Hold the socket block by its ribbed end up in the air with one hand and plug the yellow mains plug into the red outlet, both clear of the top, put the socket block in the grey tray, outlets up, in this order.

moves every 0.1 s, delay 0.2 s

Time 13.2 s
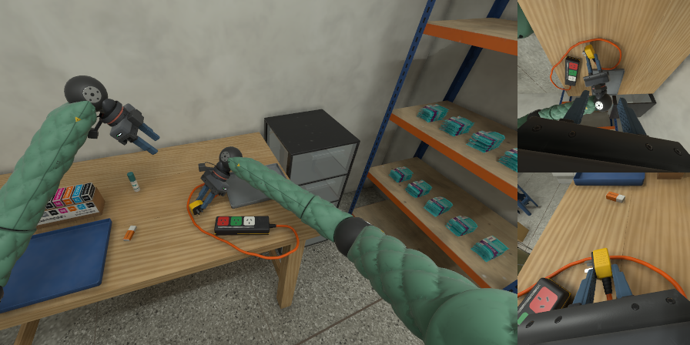C540 R441664406443574464435486575029e568633343 L417600407547585524483483597052e350621296

R504474490526497509500 L503504501496497500500
R504476490527497509500e524509488 L503504502495496500500
R504476490527497509500 L503504502495495500500
R504475490527497510500 L503504501495495500500
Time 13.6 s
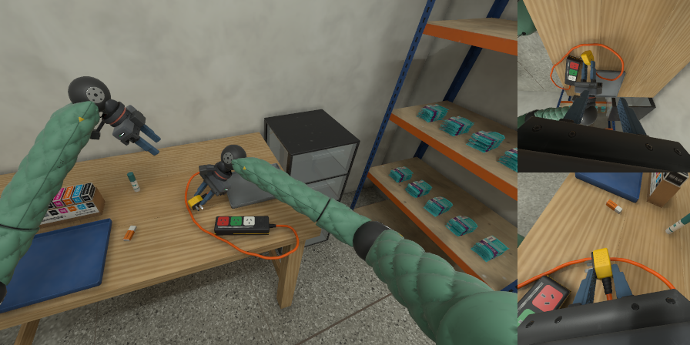C540 R442654402434575491437452560029e581635340 L418602408546586521478489597052e351621298

R504474490527497509500 L503504501495496500500
R504474489527498509500 L503504501495496500500e504497508
R503473488527497510500 L503504502495496500500e500493507
R504473488527497510500 L503504501495496500500e498491506
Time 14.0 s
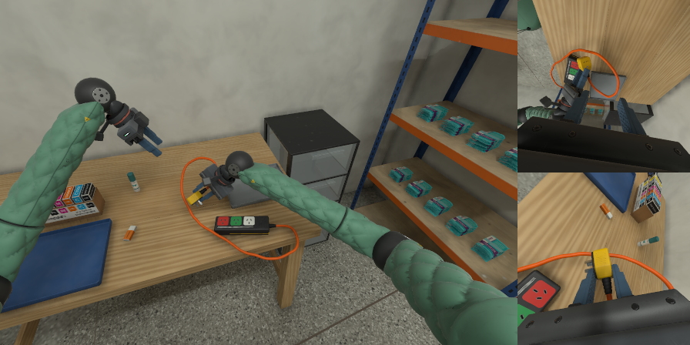C540 R443645399426566513442428537029e592638334 L418604409545587517473495596052e352620300

R504472488527497509500 L503504501495496500500e499491506
R504475489524498508500 L503504501495495500500e502495506
R503478490522498507500 L503504502496495500500
R503485493516498506500 L503503501497497500500
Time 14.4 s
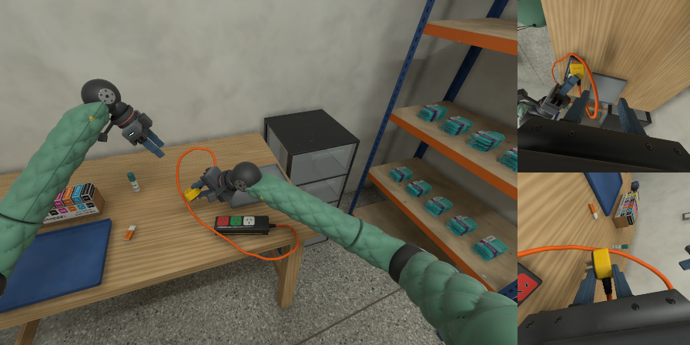C540 R445634394418548532451413505029e600643327 L419607410544589514466502594052e350617301

R502489495510499504500 L502501501498498500500
R501494497 L502500500498498500500
R501496498502500501500 L502500500498499500500
L502500500498499500500
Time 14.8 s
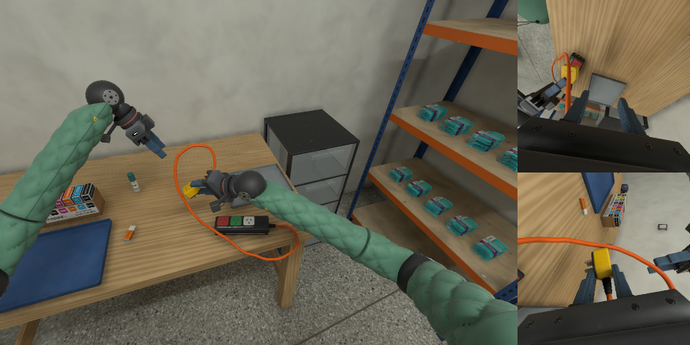C540 R445630393415538538456411490029e602645323 L419608411544589512463506593052e351617302

L502500499
L502500499499499500500
hold
L501498499
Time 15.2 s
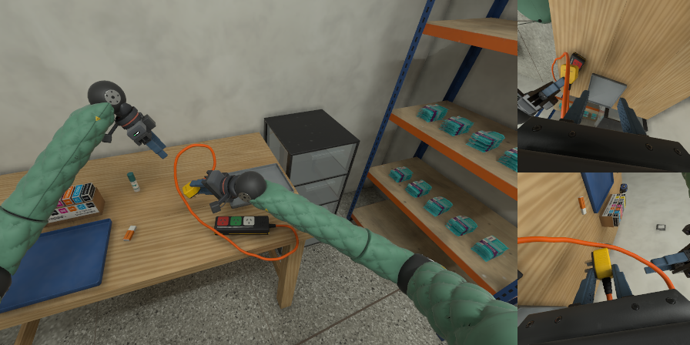C540 R445630393415537538456411489029e603645323 L420609411544589511461508592052e351617302

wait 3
L505503497
L509509495
L515518492
L519523490
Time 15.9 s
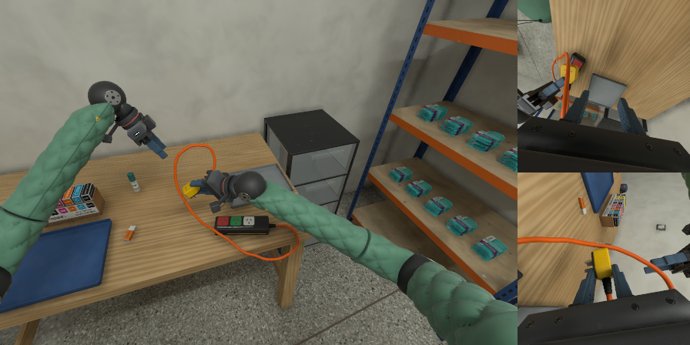C540 R445630393415537538456411489029e603645323 L421611411544589510461508592052e352618301

L522524488
L521520485
L519514480500500501500
L516506475
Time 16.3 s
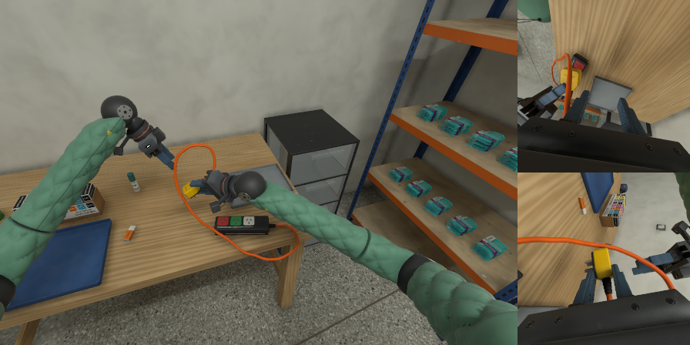C540 R445630393415537538456411489029e603645323 L429621406544589510461508592052e353624298

L515502472
L515501471
L514502477e504511493
L513506483
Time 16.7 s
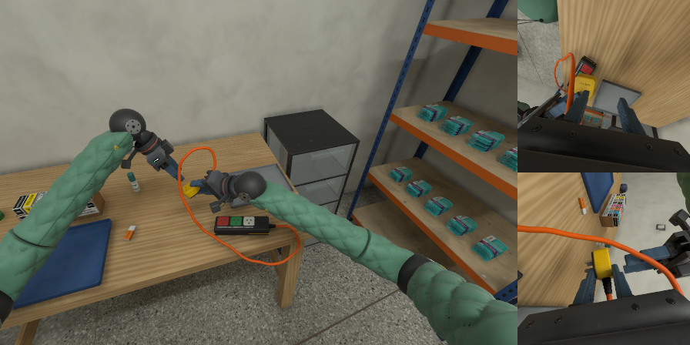C540 R445630393415537538456411489029e603645323 L435623395543589511461508592052e352628293

L512511491
L511514497
L510515500
L509514501
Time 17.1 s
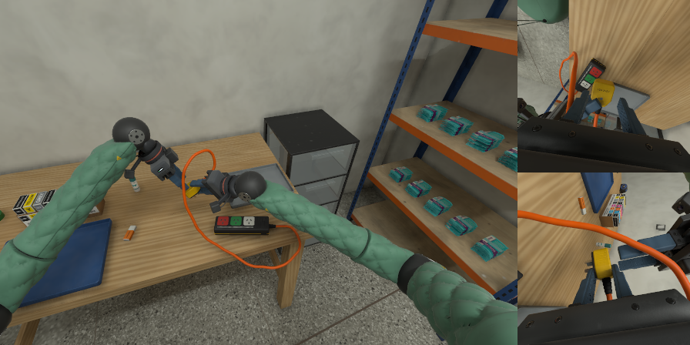C540 R445630393415537538456411489029e603645323 L439627391543589510461508592052e353631290

L507511501
L505507500
L503503499
hold
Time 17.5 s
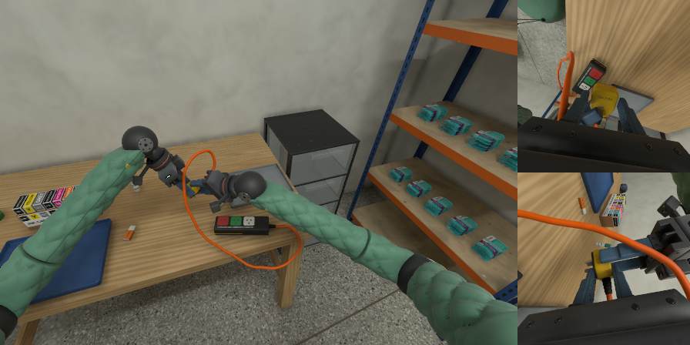C540 R445630393415537538456411489029e603645323 L442633392544589510461508592052e355634290

L501499499500500500460
L501499499500500500460
L501499499500500500460
L501499499500500500460
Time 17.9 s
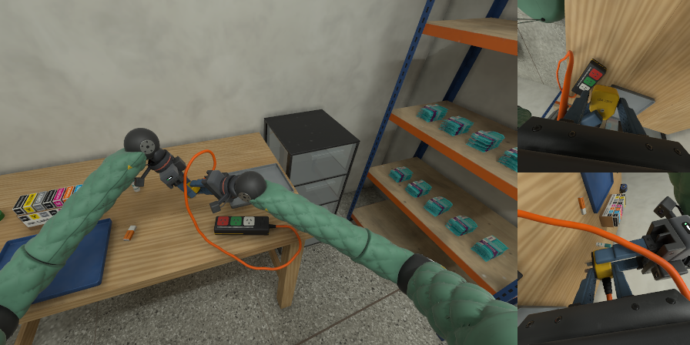C540 R445630393415537538456411489029e603645323 L442633392544589510462509592051e355634289

L501499499501500501490
L501499499501500501490
L502499499500500500490
hold
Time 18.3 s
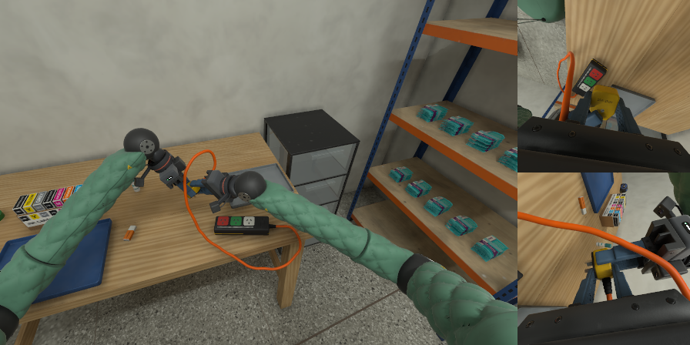C540 R445630393415537538456411489029e602645323 L442633392544589510462508592041e355634289

hold
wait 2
R500498499500500500519
hold
hold
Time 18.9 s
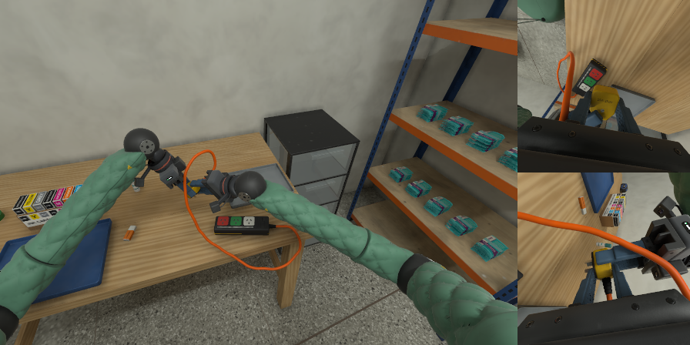C540 R445630393415538538456411489035e602645323 L442633392544589510462509592041e355634289

hold
R504498498
R507496496
R514494493
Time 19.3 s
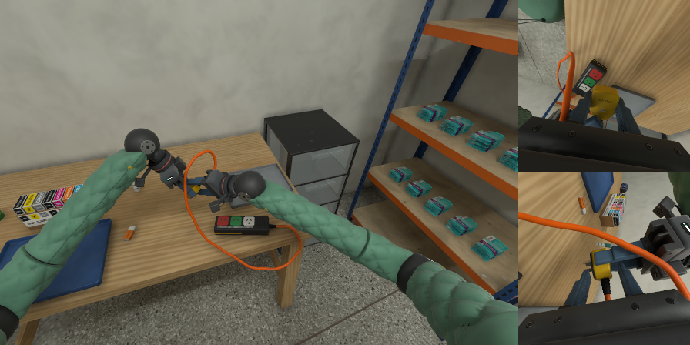C540 R446630393415538538456411489048e603645323 L443634392544589510462509592041e355634289

R521492491499501500500
R529493491495503500504 L501498499501501501500
R532497491490506499500 L502498499502504501500
R534504494485509498509 L503497500504509502500
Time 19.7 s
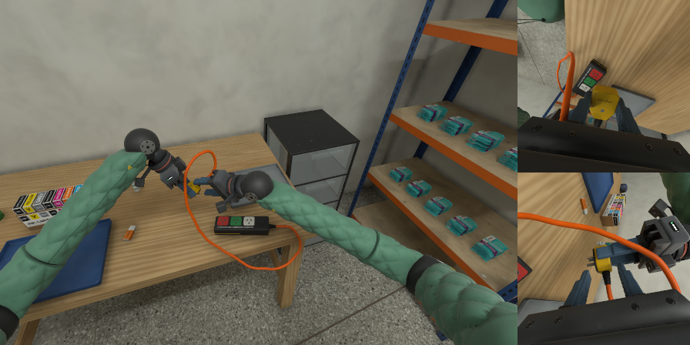C540 R453627390416539538456411493048e609644320 L443634392544589510462508592041e355634290

R533511498481512498500 L504497500507514503500
R533516500478514498506 L504497500509519504500
R533517500477515498500 L505497500510524505500
R532516500477514497506 L506496500510526505500
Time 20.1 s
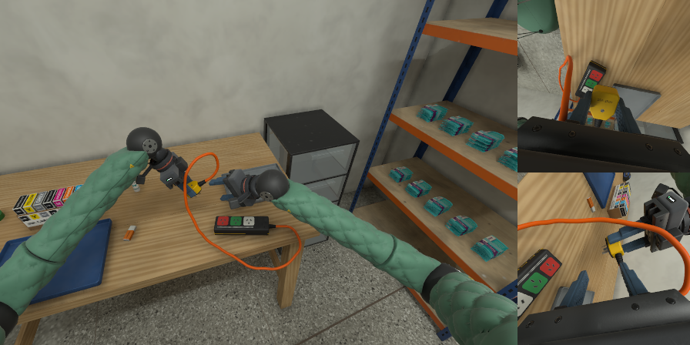C540 R468633389425553539455415528063e615645315 L444633392541591509485497599041e354631291

R533517500476515497500 L506496499510526505500
R533517500475515497506e503502494 L506496500510526505500
R532517499476515497500 L506496499510527505500
R531516499476515497505 L505496500510527505500
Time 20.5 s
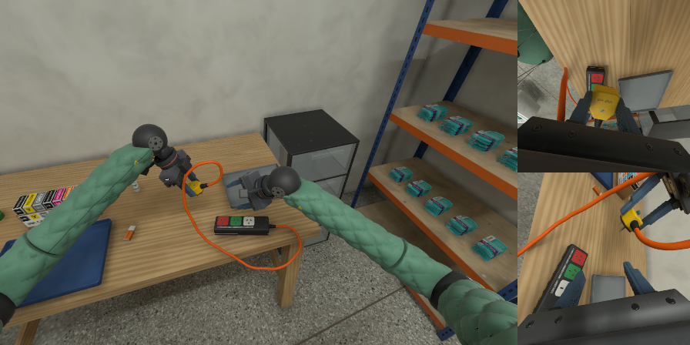C540 R480639389434567534461430560075e619646311 L446633392538592507519485597041e353627295

R532516499476515497500 L505497499510526505500
R532516499476515497506 L505496500509527504500
R531516498477515497500 L505496500508527504500
R531516498477515497506 L505496500508527504500
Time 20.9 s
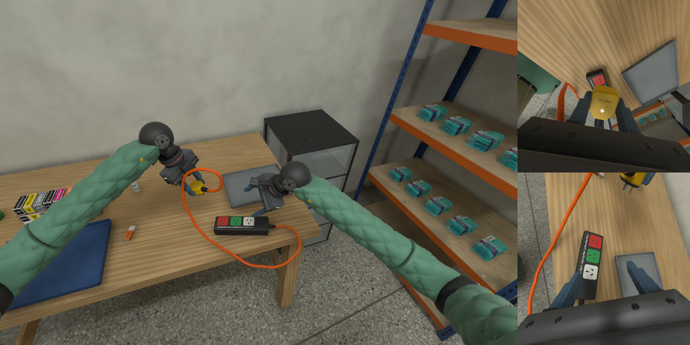C540 R493647389443579522475458587086e622645309 L448632393534594506556475579041e352622299

R529516497477514498500 L505496499508527504500
R524517498479513498500 L505496499508528504500
R515520498484510498500e494506498 L504496500508528504500
R505522498489507498503 L504497500507526504500
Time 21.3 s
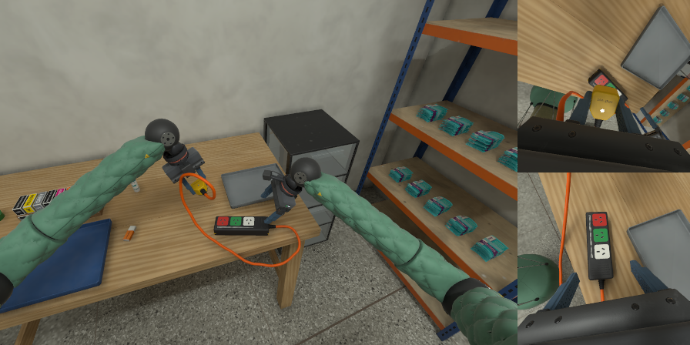C540 R506655389449586505495492600092e625645306 L450631393529596504586472543041e351618303

R496522498494504499500 L503496500506523503500
R493517499 L503497499504519502500
R493512499 L502497499503513502500
R496506499 L501498499502507501500
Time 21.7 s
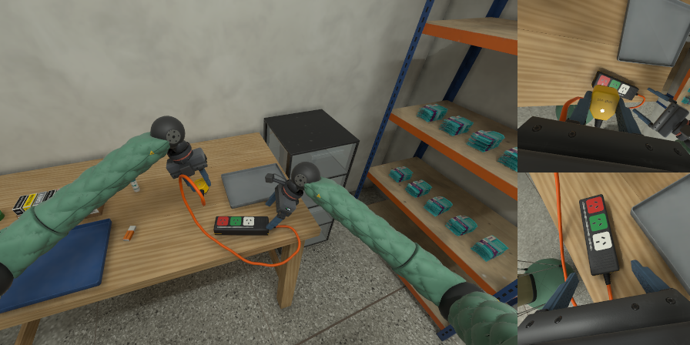C540 R505663388450587500500500600095e622648305 L451631393526596503595473515041e351614306

hold
R500499499500500500500 L500498499500501500500
hold
hold
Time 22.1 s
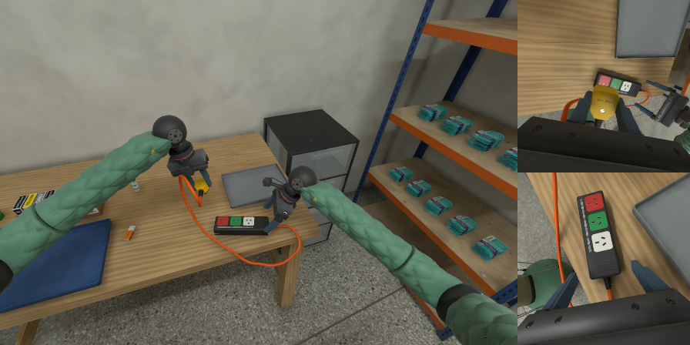C540 R504665388450587500500500600095e621648305 L451630393526597503596474508041e352613306

hold
hold
R499499499 L498498498
R498499499
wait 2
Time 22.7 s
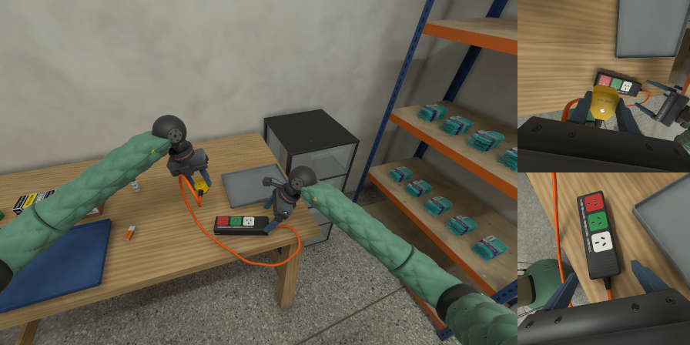C540 R503665388450587500500500600095e621648305 L451630393526597503596474508041e351613306

hold
R499502499
R496506498
R492513498
R490517499
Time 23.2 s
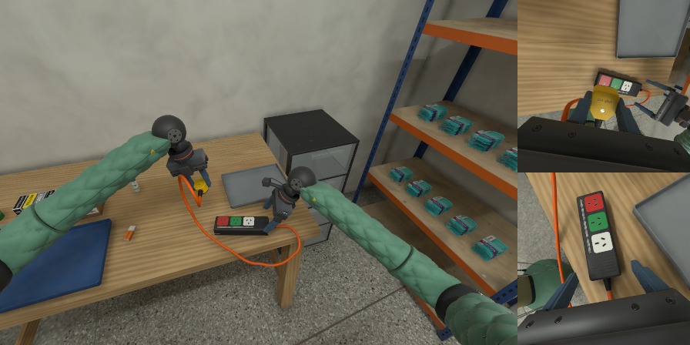C540 R503667388450587500500500600095e620649305 L451630393526597503596474508041e351613306

R489519499
R489518499e485509499
R491513499
R495508499
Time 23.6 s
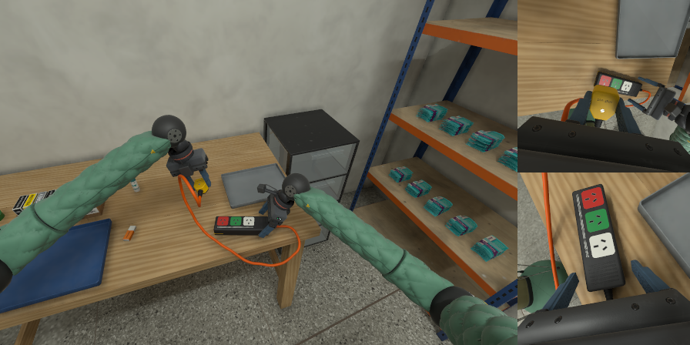C540 R498675388450587500500500600095e617652304 L451631393526597503596474508041e351613306

hold
R500500499
R500499499500500500460
R500499499500500500460
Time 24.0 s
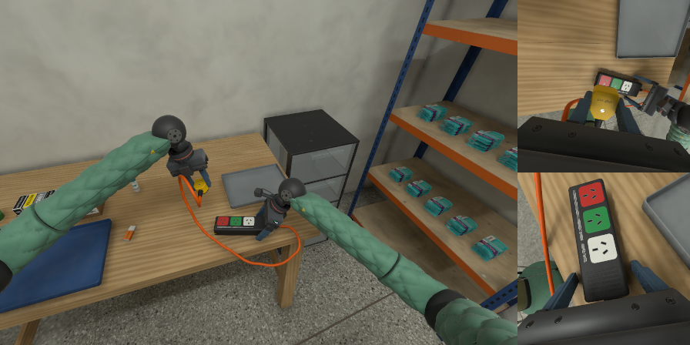C540 R497677388450587500500500600095e615653303 L451631393526597503596474508041e351613306

R500499499500500500460
R501498499500500500460
R501498499500500500460
R500498499500500500490
R500498499500500500490
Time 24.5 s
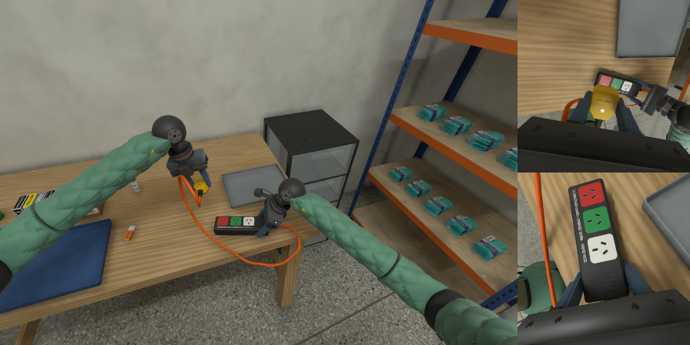C540 R497677388450587500500500600066e615653303 L451631393526597503596474508041e351613306

R500498499500500500490
hold
hold
R500499499
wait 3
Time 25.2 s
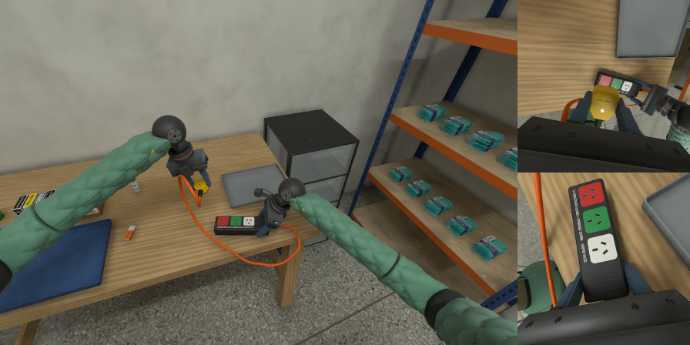C540 R497677388450587500500500600066e615653303 L451631393526597503596474508041e351613306

R500494499
R500489499
R501479502500500499500
R503471504500499498500
R505461508500498495500
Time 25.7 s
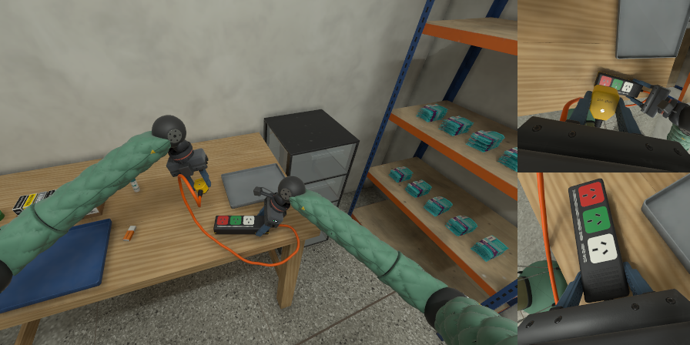C540 R497674388451587500500500600066e615652305 L451631393526597503596474508041e351613306

R506458511500497493500e491483531 L501499499
R507453515500497491500 L504499500
R508454515500496490500 L509500501
R508457515501496490500 L518502503e518507512
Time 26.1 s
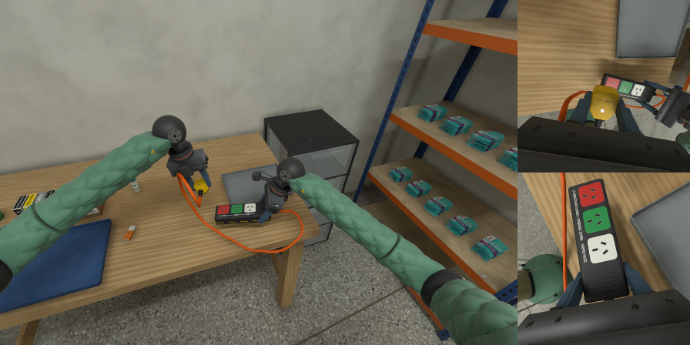C540 R500655394462593499496500600066e614644316 L452631394526597503596474508041e352613306

R507463512500497491500 L526504504e523509515
R506472508500498494500 L529504505e525508517
R504481505500499496500e498482518 L528503505
R502490502e500488511 L522503503
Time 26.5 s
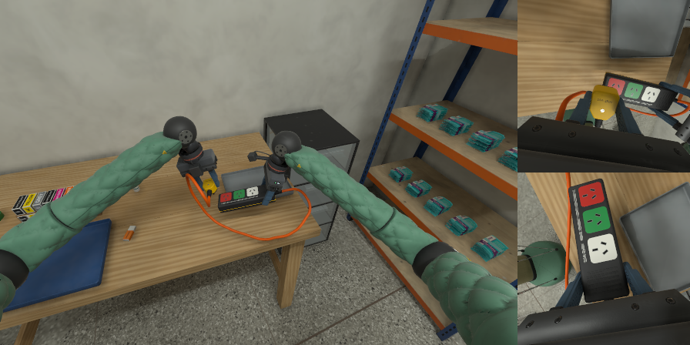C540 R502643398473596498492500600066e612634328 L461633395526597502596474508041e359616311

Re498494506 L514501502
L506499500
hold
hold
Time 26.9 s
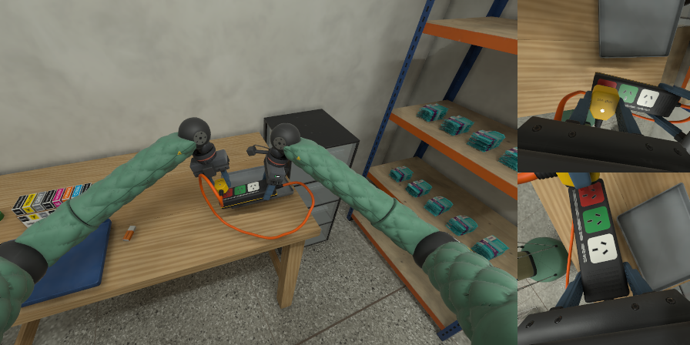C540 R503641399474597498492500600066e613631330 L467634397525597502596474508041e363617314

R499498499 L500498499
hold
L501499500
L501500500500501500500
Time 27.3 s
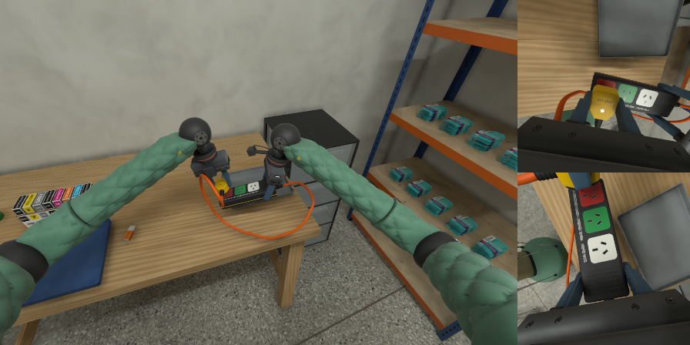C540 R503641399475597498492500600066e613631330 L467634397526597503596474508041e364617314

L501501499
L501501499
L502503499
L502504499
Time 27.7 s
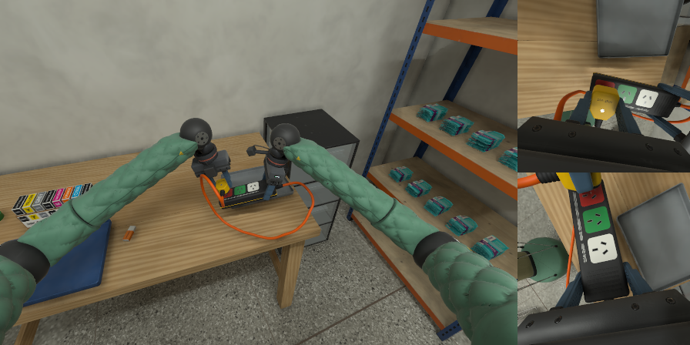C540 R503641399474597498492500600066e613631330 L468635397526597502596474507041e364617314

L502505499
L501505499501500499500
L501505499
L501505499
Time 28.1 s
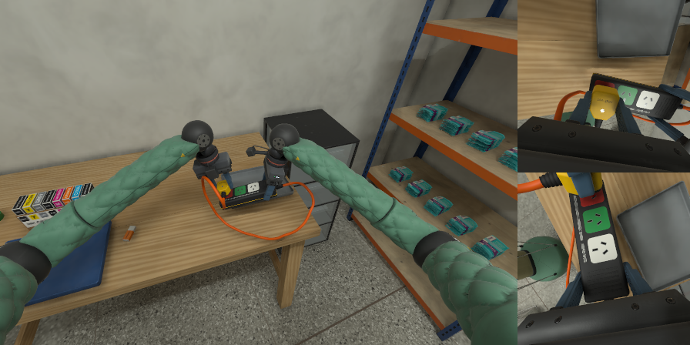C540 R503642399476597498492500600066e612631331 L468637397526597502596474507041e364618314

L501503499500501499500
hold
hold
L500498499
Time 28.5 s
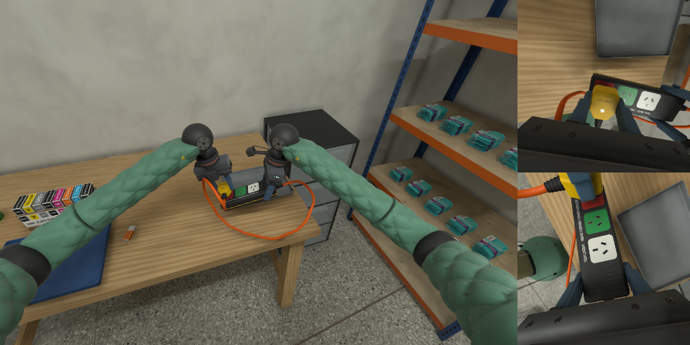C540 R503641399476597498492500600066e612631331 L469639397527596502596473506041e364619313

L499496498
L498493498
L497491498500499499500
L497491499
L497493499
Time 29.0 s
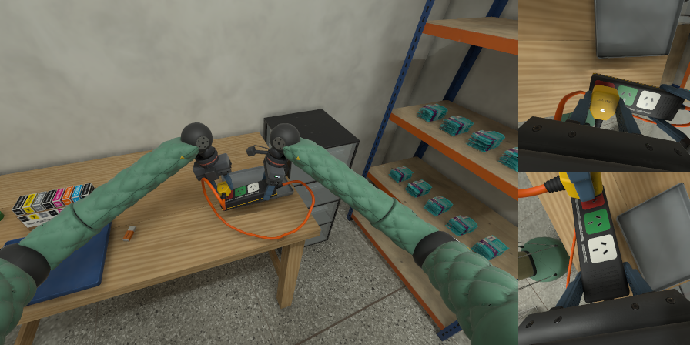C540 R502641399474597498492500600066e613631330 L468637397528596503596472507041e364619313

L499495499
hold
hold
hold
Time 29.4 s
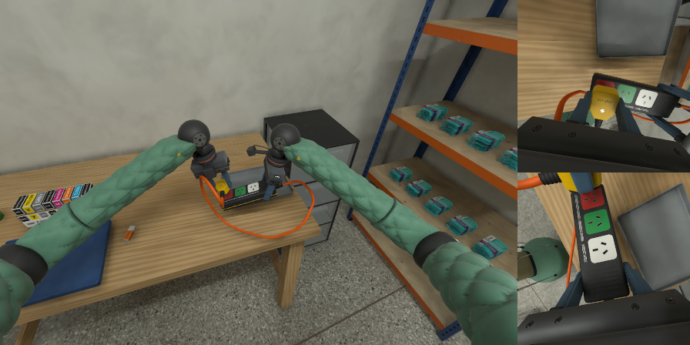C540 R503641399474597498492500600066e613631330 L467635397528596503596472507041e363618313

L499499498500501499500
L499501498500501498500
L499502499501500498500
L500503499501500498500
L501502499
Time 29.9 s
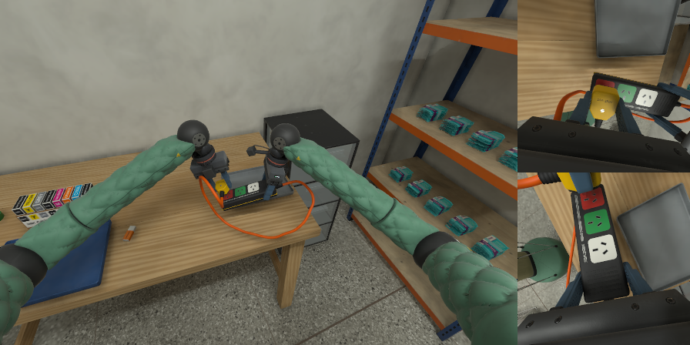C540 R503641399474597498492500600066e613631330 L467636397530595502595470507041e363619312

L501501498
hold
hold
hold
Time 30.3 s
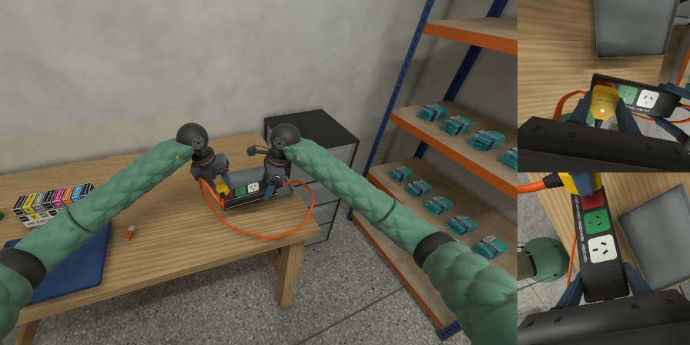C540 R503641399474597498492500600066e613631330 L467638397531595503595469506041e363620311

L500499499
L500500499
L501501499499499499500
L501502499
L502504499
